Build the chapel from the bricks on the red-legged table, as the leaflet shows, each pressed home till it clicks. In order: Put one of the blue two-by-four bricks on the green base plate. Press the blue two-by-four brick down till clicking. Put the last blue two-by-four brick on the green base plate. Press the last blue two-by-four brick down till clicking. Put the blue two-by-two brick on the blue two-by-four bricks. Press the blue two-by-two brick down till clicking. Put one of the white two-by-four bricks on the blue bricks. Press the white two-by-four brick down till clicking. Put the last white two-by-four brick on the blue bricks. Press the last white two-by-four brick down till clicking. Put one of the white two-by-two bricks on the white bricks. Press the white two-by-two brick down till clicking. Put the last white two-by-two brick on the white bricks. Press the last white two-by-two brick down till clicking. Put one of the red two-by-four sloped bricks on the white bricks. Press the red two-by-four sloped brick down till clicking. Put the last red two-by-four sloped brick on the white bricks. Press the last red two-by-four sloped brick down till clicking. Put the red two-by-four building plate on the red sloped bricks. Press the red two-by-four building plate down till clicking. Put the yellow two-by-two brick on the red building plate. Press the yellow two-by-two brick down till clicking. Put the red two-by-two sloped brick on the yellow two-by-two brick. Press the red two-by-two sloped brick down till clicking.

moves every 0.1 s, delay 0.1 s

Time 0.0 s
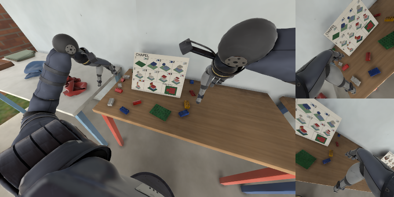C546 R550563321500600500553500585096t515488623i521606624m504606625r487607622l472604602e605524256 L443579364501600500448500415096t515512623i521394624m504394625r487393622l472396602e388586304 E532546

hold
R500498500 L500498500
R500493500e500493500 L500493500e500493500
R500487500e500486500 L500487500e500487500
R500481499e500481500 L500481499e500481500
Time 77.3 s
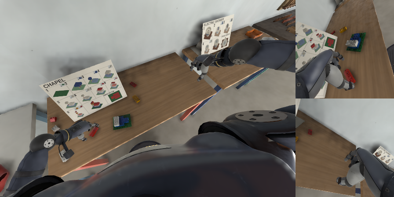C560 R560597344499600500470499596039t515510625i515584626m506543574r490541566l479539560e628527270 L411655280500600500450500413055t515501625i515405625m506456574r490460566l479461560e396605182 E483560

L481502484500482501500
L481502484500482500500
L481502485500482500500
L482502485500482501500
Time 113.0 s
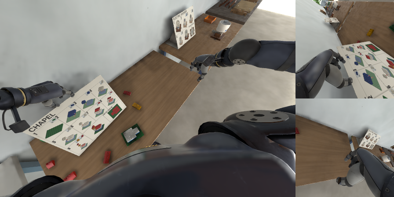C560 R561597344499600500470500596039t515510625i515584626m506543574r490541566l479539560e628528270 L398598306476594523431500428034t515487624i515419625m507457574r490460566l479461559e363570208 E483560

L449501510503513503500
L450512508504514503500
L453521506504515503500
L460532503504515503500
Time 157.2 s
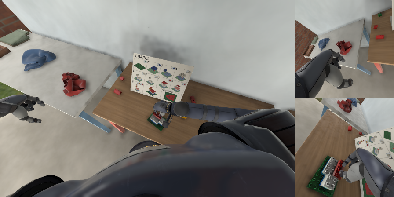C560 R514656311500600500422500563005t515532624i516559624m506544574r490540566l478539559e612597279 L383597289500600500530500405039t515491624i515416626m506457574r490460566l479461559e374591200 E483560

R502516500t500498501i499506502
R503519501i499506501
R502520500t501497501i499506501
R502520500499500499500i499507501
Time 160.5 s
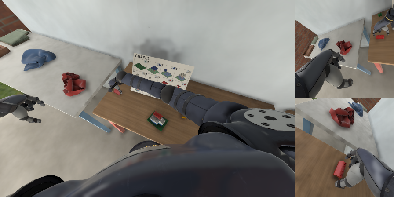C560 R435662363500600500414500551054t515499625i515594626m506544574r490540566l478539559e525601313 L383597289500600500530500405039t515491624i515416626m506457574r490460566l479461559e375591200 E483560

R502501500500500500500
hold
hold
R495506502500499500500e492494502
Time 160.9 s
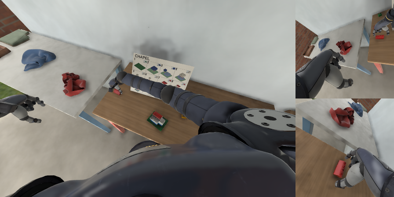C560 R435662363500600500414500551054t515499625i515594626m506544574r490540566l478539559e525601313 L383597289500600500530500405039t515491624i515416626m506457574r490460566l479461559e374591200 E483560

R491512504500497500500e483489502
R493515504e484490501
R497516502e490494500
R500515501e493496498
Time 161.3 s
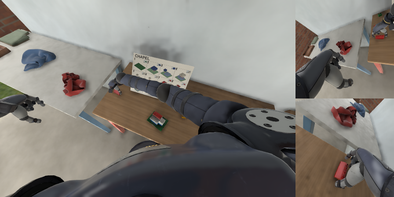C560 R432668364500600500413501549054t515499625i515594626m506544574r490540566l478539559e519597314 L383597289500600500530500405039t515491624i515416626m506457574r490460566l479461559e374591200 E483560

R501512500e493498498
R501508500e495498498
R500505500e497498500
Re499499500
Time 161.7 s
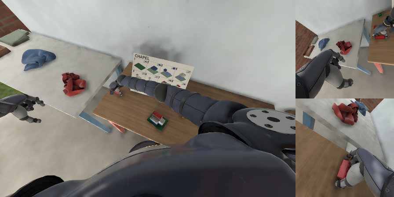C560 R432672365500600500413500549054t515499625i515594626m506544574r490540566l478539559e516596313 L383597289500600500530500405039t515491624i515416626m506457574r490460566l479461559e374591200 E483560

hold
hold
Rt500503500i500498500
Rt500511500i500490500
Rt500511500i500490500
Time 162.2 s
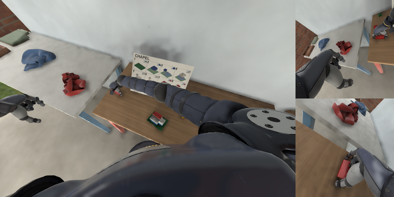C560 R432672364500600500413500549052t515501625i515593626m506544574r490540566l478539559e516596313 L383596289500600500530500405039t515491624i515416626m506457574r490460566l479461559e374591200 E483560

Rt500510500i500490500
Rt500503500i500498500
Rt501508500i501491500m500500497r500500498l501500498
Rt501515499i501484499r500500497
Rt500516499i501483499m500500497l501500497
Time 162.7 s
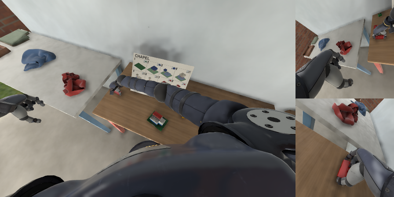C560 R432672365500600500413500549039t515510625i515585626m506544573r490540565l479539558e516596313 L383596289500600500530500405039t515491624i515416626m506457574r490460566l479461559e374591200 E483560

Rt500517498i501482498m500500497r500500497
Rm500500497r500500497l500500498
Rt501517498m500500497r500500497l500500498
Rm500500497r500500497l500500498
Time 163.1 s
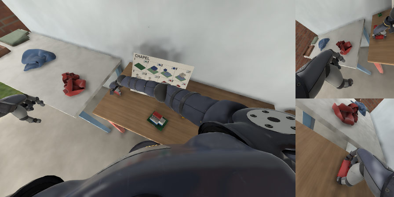C560 R432672365500600500413500549038t515511625i515584625m506544568r490540561l479539555e516596313 L383596289500600500530500405039t515491624i515416626m506457574r490460566l479461559e374591200 E483560

hold
Rm500500497r500501497l500501498
R500495501
R502488500e512496509
R508480493500501500500m500501498r499501499l500501498e529495517
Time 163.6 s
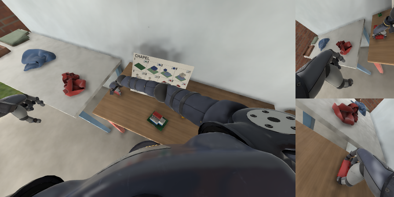C560 R432672365500600500413500549038t515511625i515584625m506544565r490541558l479540553e516596314 L383596289500600500530500405039t515491624i515416626m506457574r490460566l479461559e374591200 E483560

R517476486500502500500
R527476479500502500500
R534478474500502500500r500502499
R537483470499503500500e552511500
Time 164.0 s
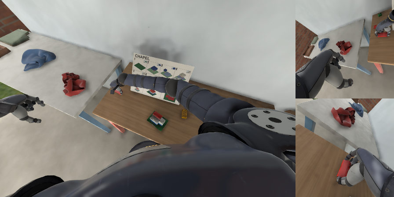C560 R439662359500600501414500551038t515511625i515584625m506545563r490542557l478541551e533596320 L383597289500600500530500405039t515491624i515416626m506457574r490460566l479461559e374591200 E483560

R538487469499503500500e549512494
R539489469499503500500e547508492
R540489470499503500500
R540490470499503499500
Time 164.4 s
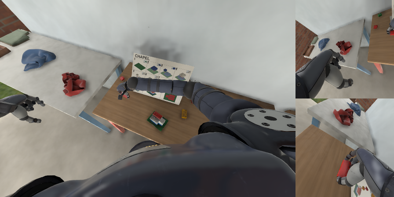C560 R458655344499600501417499555038t515511625i515584625m506545563r490543556l478541551e560600318 L383597289500600500530500405039t515491624i515416626m506457574r490460566l479461559e374591200 E483560

R540490469500503499500
R540490469500503500500
R540490470499503500500
R540492470499503499500
